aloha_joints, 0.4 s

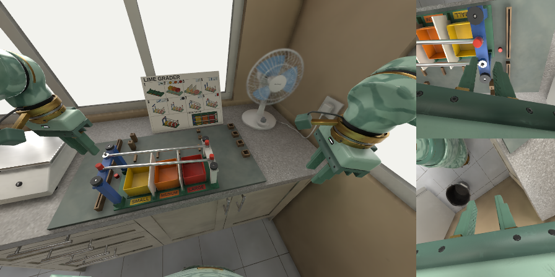R joints 97 65 -78 134 -122 124 125, 329 -254 234, 1 0 -100, 99 -14 1, 31. L joints 112 78 -96 120 141 -116 77, 370 352 239, 2 -8 -100, 8 99 -8, 27. Torso joints 403. Base. Camera 127 4 534, 72 3 -69, 4 -100 0
[1.962, 1.361, -1.670, 2.095, 2.453, -2.019, 1.341, 0.24, 1.695, 1.128, -1.355, 2.337, -2.134, 2.165, 2.187, 0.28, 0.403, 0.000, 0.000, 0.000]

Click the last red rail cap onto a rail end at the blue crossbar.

[1.809, 1.388, -1.545, 1.934, 2.424, -1.940, 0.337, 0.24, 1.695, 1.128, -1.356, 2.337, -2.135, 2.165, 2.186, 0.28, 0.403, 0.000, 0.000, 0.000]
